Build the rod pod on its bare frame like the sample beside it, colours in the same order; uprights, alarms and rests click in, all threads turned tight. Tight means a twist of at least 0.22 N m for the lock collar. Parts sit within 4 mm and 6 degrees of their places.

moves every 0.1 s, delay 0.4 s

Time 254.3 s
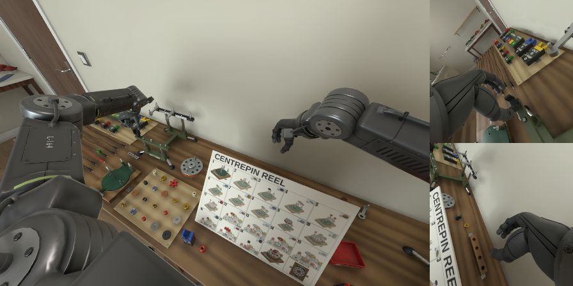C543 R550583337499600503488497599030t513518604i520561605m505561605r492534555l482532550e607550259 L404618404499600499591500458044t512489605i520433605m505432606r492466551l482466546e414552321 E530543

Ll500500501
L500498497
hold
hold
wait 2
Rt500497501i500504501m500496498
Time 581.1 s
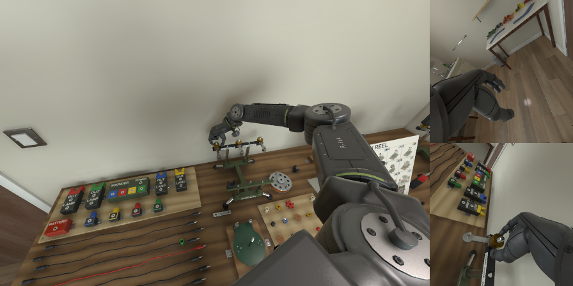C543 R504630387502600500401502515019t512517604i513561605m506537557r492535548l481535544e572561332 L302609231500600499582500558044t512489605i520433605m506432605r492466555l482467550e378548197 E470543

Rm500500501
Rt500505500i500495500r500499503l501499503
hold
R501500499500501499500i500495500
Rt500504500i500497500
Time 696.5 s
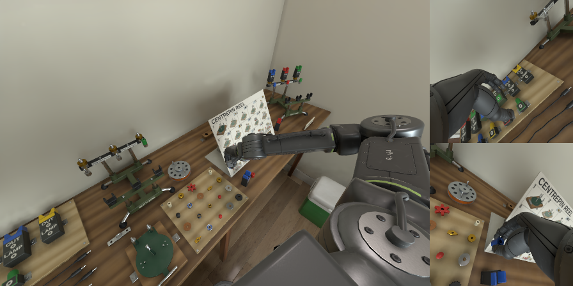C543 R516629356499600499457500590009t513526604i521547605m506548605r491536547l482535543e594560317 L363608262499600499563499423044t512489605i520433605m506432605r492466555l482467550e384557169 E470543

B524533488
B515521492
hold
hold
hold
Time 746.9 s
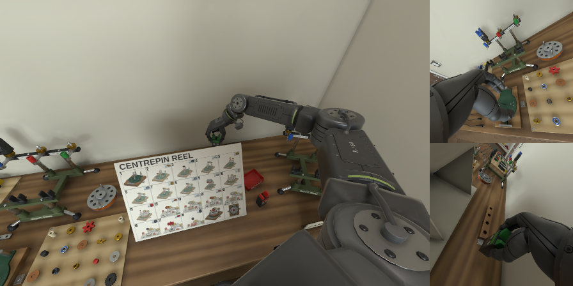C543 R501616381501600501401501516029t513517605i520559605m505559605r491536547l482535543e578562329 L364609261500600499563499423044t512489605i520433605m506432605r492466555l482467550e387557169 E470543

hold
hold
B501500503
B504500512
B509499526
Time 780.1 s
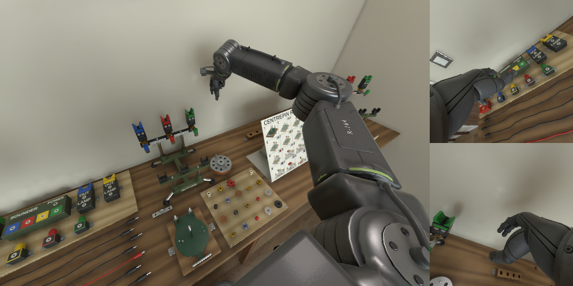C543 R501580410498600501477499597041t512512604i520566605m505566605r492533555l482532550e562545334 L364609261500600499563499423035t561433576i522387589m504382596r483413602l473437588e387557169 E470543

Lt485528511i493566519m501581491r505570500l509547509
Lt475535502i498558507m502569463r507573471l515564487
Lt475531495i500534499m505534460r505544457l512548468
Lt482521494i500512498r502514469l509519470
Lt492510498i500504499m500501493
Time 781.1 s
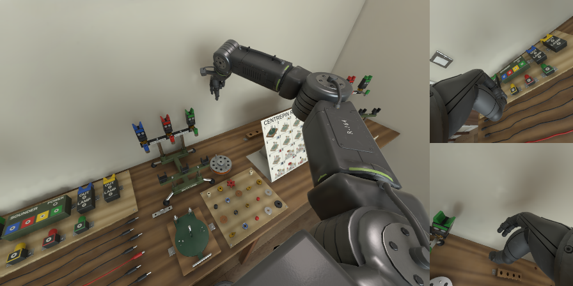C543 R501580410498600501477499597041t512512604i520566605m505566605r492533555l482533550e562545334 L364609261500600499563499423000t520462569i514456606m505463563r491467557l481467554e387557169 E470543

Rt519556464i501537480m499545485r494575530l485550533
Rt495547466i501519486m499529485r495577502l483565512
Rt487528480i500507493m499513491r499548485l489554490
Rt493509493i499502498m499507493r500518488l497519491
Rt499495504i495485512m499489507r500502498l500504497
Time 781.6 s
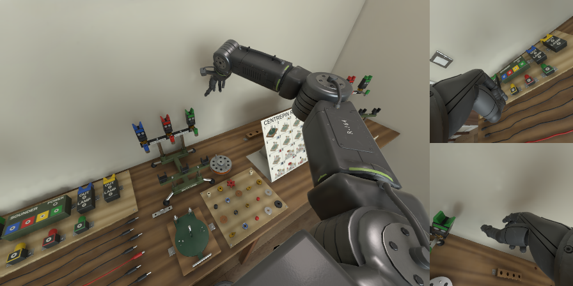C543 R501580410498600501477499597042t559549589i522604596m505603603r489552595l481538574e562545334 L364609261500600499563499423000t518463568i515459605m505463562r491467555l481467550e387557169 E470543

Rt496483511i492457522m499446514r501472513l502485509
Rt486472511i493435518m501418489r504431504l508456507
Rt475465503i498442507m502432466r506424470l514438483
Rt474469494i500467499m503468463r505451456l512453465
Rt483480494i500488498m501493482
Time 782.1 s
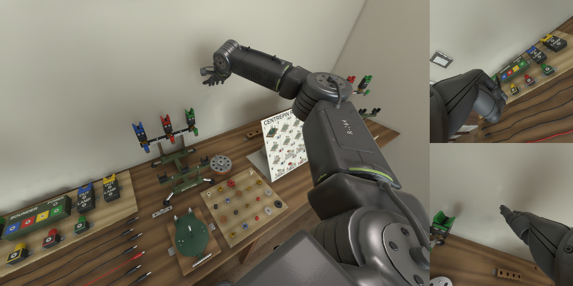C543 R501580410498600501477499597018t551582566i519608593m503616596r486615588l466597578e562545334 L364609261500600499563499423000t518463568i515459605m505463562r491467555l481467550e387557169 E470543

Ri500496499m500498494l503498485
Rm500500495r500500497l501500495
R497500498501497501500t499499499i500497499m500500496 L505498506
R487503495504492503500t499499499i500497499l500500499 L512495520502501501500
R475507492507485506500t498498499 L522492538503502502500
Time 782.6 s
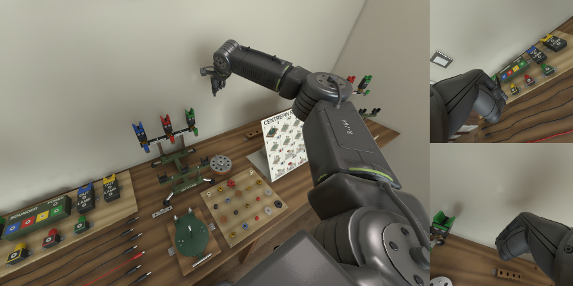C543 R502580410498600501477499597000t521540569i514545606m505537567r492534557l481532553e562545334 L364609261500600499563499423000t518463568i515459605m505463562r491467555l481467550e387557169 E470543

R462511489511478508500 L531489555505502503500
R454514486514473509500i500499500 L538487567505503503500
R450516485517470509500 L542485573506503503500
R452516485517472508500 L543484574506503503500e487478578
R460517487515476507500 L543484573507503504500e494479580
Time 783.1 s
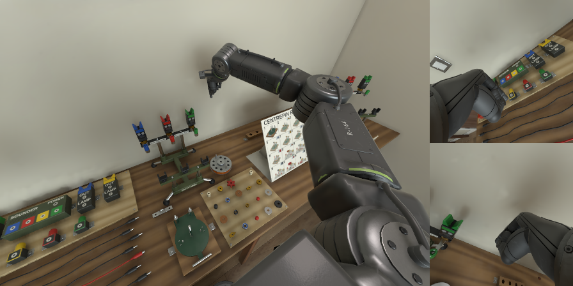C543 R496581409495600505467493594000t518538568i514541605m505537563r492534556l481532550e563546335 L368607269499600501562501422000t518463568i515459605m505463562r491467555l481467550e385556173 E470543

R471514489511483505500 L542484573507503504500e501481581
R484510493506490503500 L542485573507503504500e507486579
L543485574506503503500e514489579
R499501498 L543484574506503504500e520492577
L542484574506503504500e526494574
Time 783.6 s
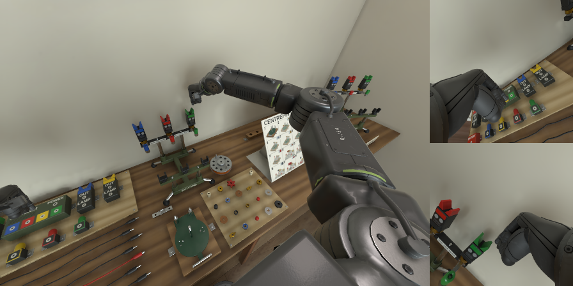C543 R477587404479596521437470572000t518537568i514540605m505537563r492534556l481532550e563553335 L384602299495600508559510420000t518463568i515459605m505463562r491467555l481467550e378547201 E470543

L542484574507504504500e532495571
L542485574507504504500
L542485573507503504500
L541485573507503504500
L541485573507503504500e555506560
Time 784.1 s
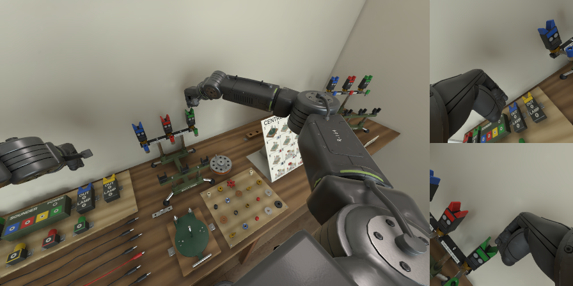C543 R474589403476594523433467567000t518537568i514540605m505537563r492534556l481532550e562555335 L401596330490598516555519419000t518463568i515459605m505463562r491467555l481467550e384542233 E470543

L538488568506503504500e558507554
L532492558505502504500
L523496542504502503500
L512499523
hold
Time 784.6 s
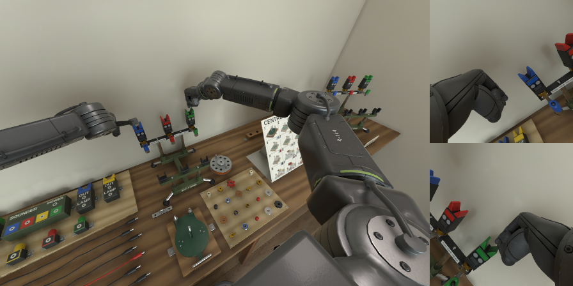C543 R474589403476594523433467567000t518537568i514540605m505537563r492534556l481532550e562555334 L418590361486596524550528418000t518463568i515459605m505463562r491467555l481467550e401543260 E470543

hold
hold
hold
hold
hold
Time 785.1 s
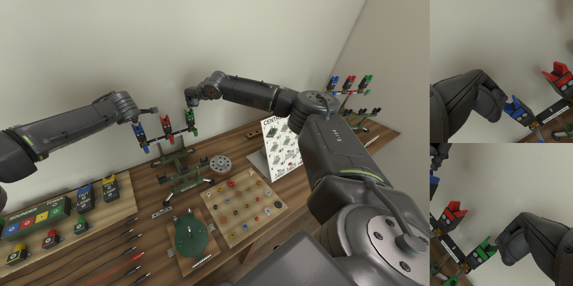C543 R474590403476594523433467567000t518537568i514540605m505537563r492534556l481532550e562555334 L425589375484595528547533418000t518463568i515459605m505463562r491467555l481467550e416545272 E470543

L499499498
L498499498
hold
L498499498
hold
hold
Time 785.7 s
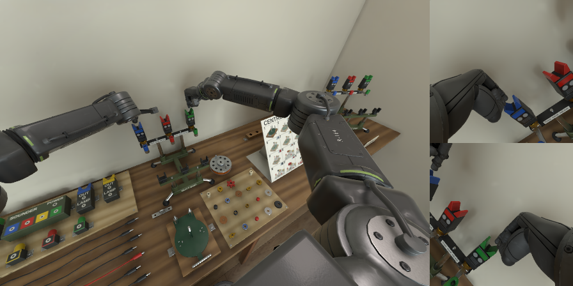C543 R474590403476594523433467567000t518537568i514540605m505537563r492534556l481532550e562555334 L425589375483594528547533418000t518463568i515459605m505463562r491467555l481467550e416546272 E470543

L500500497501500500500
R499501498501500500500 L499502497501499500500
R498503498 L499505497
R498506498 L499506498
R499507498 L500507498
R500507498 L500507498
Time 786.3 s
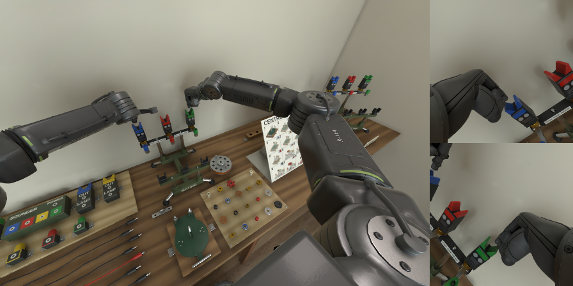C543 R474590403476594523433467567000t518537568i514540605m505537563r492534556l481532550e562555334 L425589375483594529547533418000t518463568i515459605m505463562r491467555l481467550e416546272 E470543

R500506498 L500507498
R500506497 L500506498
R499506497 L499506498
R499507498 L499506498
R499507498 L500507498
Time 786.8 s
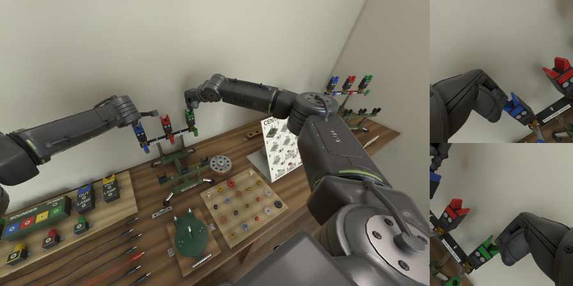C543 R474592403476594524433466567000t518537568i514540605m505537563r492534556l481532550e562556334 L425592375483594529548533419000t518463568i515459605m505463562r491467555l481467550e416547272 E470543

R500507498 L500507498
R500507498 L500507498
R500506498 L500506498
R500508498e496501501 L500507498
R499510499 L499509499i500501500
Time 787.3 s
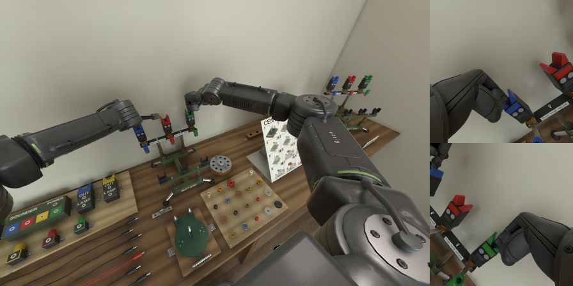C543 R473595403476594524433466567000t518537568i514540605m505537563r492534556l481532550e562558334 L424595375483594529548534419000t518463568i515459605m505463562r491467555l481467550e416549272 E470543

R499512500 L498511500i500502499
R499514500 L498513501i500503499
R499516501 L498515501
R499516502499500498500i501496499 Li500504499
Li501506498
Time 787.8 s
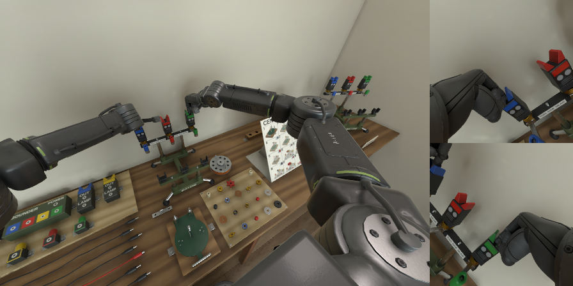C543 R473597403476594525434465566000t518537568i514542605m505537563r492534556l481532550e561558335 L424597376483594530547534419000t518463568i514457605m505463562r491467555l481467550e416551274 E470543

L498513502i501507498
Ri501493498 Li501509497
Li501510497
Ri502489497 Li502511497
R499512503i502488496 L498511503i502512496
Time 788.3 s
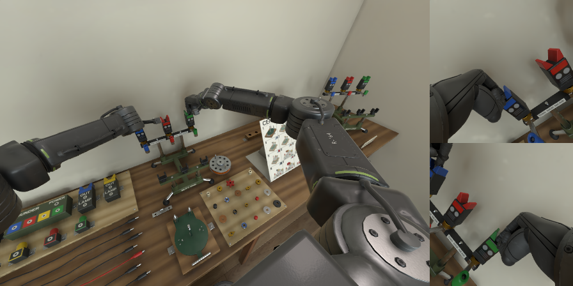C543 R473597404475593525434464566000t518537568i514546606m505537563r492534556l481532550e560559337 L424598377483594531547535419000t518463568i513453606m505463562r491467555l481467550e416552275 E470543

R498509503i502488496 L498508503i502512496
R498504504497500498500 L497503504i502513496
R497497505496500497500 L497496505497500499500
R497490505i501493498 L497489505496500499500i502512496e507491503
R499482503i501494497 L498481503i502509496
